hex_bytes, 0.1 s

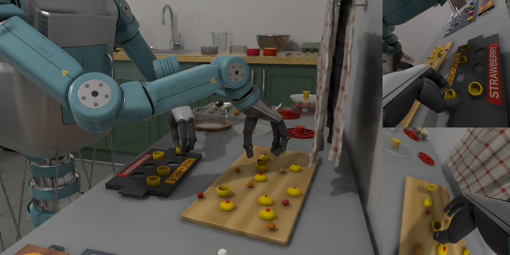R 170 283 793, 0 100 0, 94 1 34, 52, tips 15 13 125, 21 80 125, 4 80 125. L -29 304 889, 0 100 0, -50 0 87, 23, tips 15 -25 124, 21 -65 125, 4 -62 126. Base. Camera 346, 0 27 96, 100 1 0

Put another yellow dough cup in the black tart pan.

8008008008008008007668008008008008008008008008008017FF82D800800800E97800800800800800800800800800800800800
